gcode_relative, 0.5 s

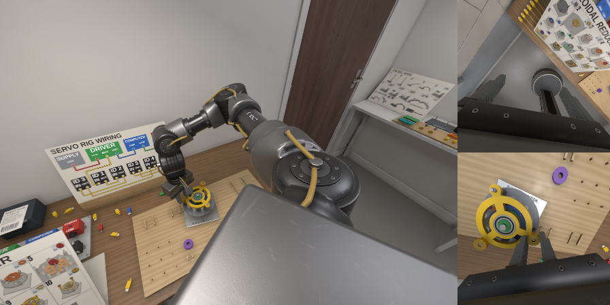R 465 -348 127, 0 0 -100, 12 99 0, 24. L 521 359 445, 0 0 -100, 0 -100 0, 110. Base. Head -60 42. Camera 92 -72 755, 37 -64 -67, -87 -50 0

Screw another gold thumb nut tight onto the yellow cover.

T1 G91 G1 X0.4 Y0.2 Z0.0 A0.0 B0.0 C-0.5 S38.7
